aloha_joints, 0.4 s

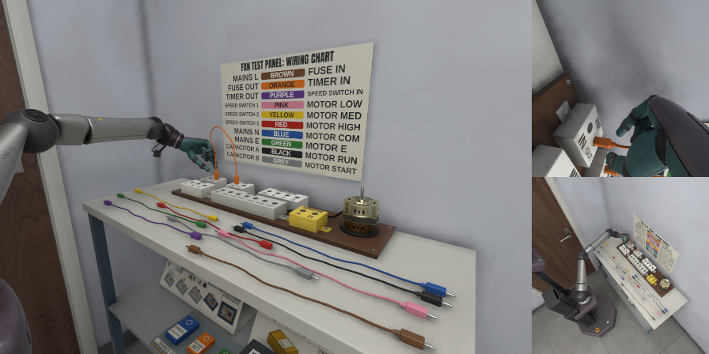R joints -50 66 -58 44 -4 55 13, 745 196 91, 11 -72 -68, 99 8 7, 13, tips 15 27 124, 15 67 125, 6 44 70, -10 41 63, -22 40 57. Torso joints 535. Base. Camera 107 -543 302, 77 59 -25, 60 -80 0
[-0.865, 1.151, -1.014, 0.773, -0.063, 0.963, 0.230, 0.14, 0.015, 0.027, 0.124, 0.015, 0.067, 0.125, 0.006, 0.044, 0.070, -0.010, 0.041, 0.063, -0.022, 0.040, 0.057, 0.535, 0.000, 0.000, 0.000]

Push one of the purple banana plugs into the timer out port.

[-0.843, 0.954, -0.851, 0.738, 0.093, 1.207, 0.137, 0.13, 0.015, 0.028, 0.124, 0.015, 0.066, 0.125, 0.006, 0.044, 0.073, -0.010, 0.040, 0.066, -0.021, 0.040, 0.059, 0.535, 0.000, 0.000, 0.000]
